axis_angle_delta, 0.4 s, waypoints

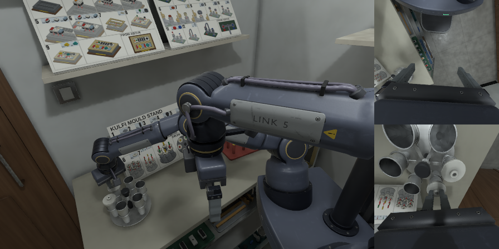R 722 -294 125, 18 -26 -95, 81 58 0, 15. L 376 25 376, 0 0 -100, 0 100 0, 110. Base. Camera 424 317 727, -5 -86 -51, -99 11 -9

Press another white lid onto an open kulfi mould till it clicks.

right position: -0.1 0.1 -1.4; rotation: 0.58 0.82 0.05 0.3; gripper: 0.0
left position: 0.0 -0.1 0.0
base: 0.0 0.0 0.1
